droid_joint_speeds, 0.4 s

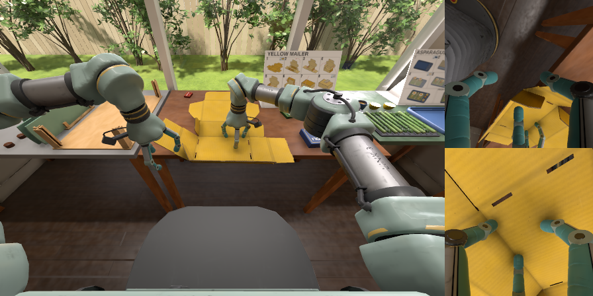R joints 92 11 -97 61 -116 102 79, 605 -57 762, 0 1 -100, -49 87 1, 75, tips 0 -45 147, 39 23 146, -40 22 147. L joints 105 48 -91 121 -112 107 99, 416 195 866, 5 -8 -100, 50 86 -4, 75, tips 0 46 147, 39 -23 146, -39 -23 146. Torso joints 186. Base. Head 0 46. Camera 102 2 1223, 69 0 -72, 0 -100 0

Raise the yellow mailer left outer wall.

[0.07, 0.04, 0.00, 0.06, 0.02, 0.06, -0.02, 0.39, 0.000, -0.008, -0.001, 0.008, 0.004, -0.001, -0.005, 0.006, -0.003, 0.01, -0.66, -0.06, -0.73, 0.00, 0.05, -0.11, 0.47, 0.000, 0.000, 0.000, 0.000, 0.000, 0.000, 0.000, 0.000, 0.000, 0.000, 0.000, 0.000, 0.000, 0.00, 0.00]
